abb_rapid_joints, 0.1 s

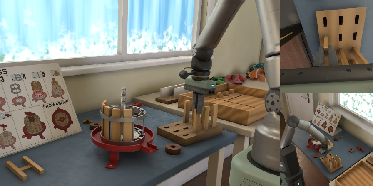R joints 117 18 3 125 -2 37 -107, -125 -363 122, 0 0 -100, -10 -99 0, 9. Torso joints 490. Base. Camera 787 207 434, -70 -67 -23, -70 71 3
MoveAbsJ [117.2,18.0,3.2,125.1,-1.8,37.0,-106.8], vmax, fine, tool0;
g_MoveTo 9.0;
Set_torso [489.8];
Set_base [0.0,0.0,0.0];

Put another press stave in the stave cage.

MoveAbsJ [117.2,17.5,3.1,125.2,-1.7,37.6,-107.0], vmax, fine, tool0;
g_MoveTo 0.0;
Set_base [0.1,0.0,0.0];
